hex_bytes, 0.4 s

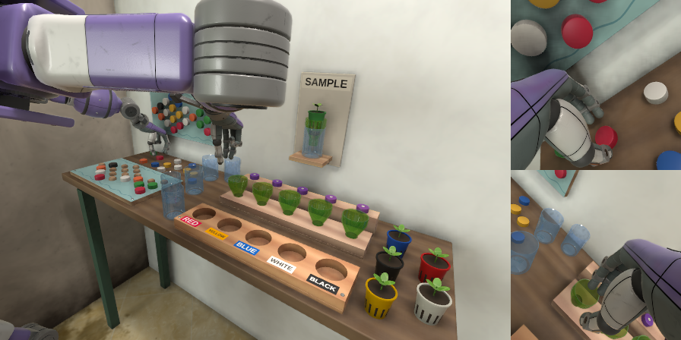R -73 221 662, 1 100 0, 32 0 95, 32, tips 15 23 124, 23 71 126, 6 70 125, -10 40 66. L -404 354 1089, 0 100 0, -56 0 -83, 38, tips 15 -20 124, 24 -73 125, 7 -73 126, -10 -41 66. Base. Camera 1189, 1 36 93, 100 -4 0

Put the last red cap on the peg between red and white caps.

800800800800800800A9F8008008008008008008008008008008008007EB8008BF800800800B667FE7B080080084480080084D801800800800800800800
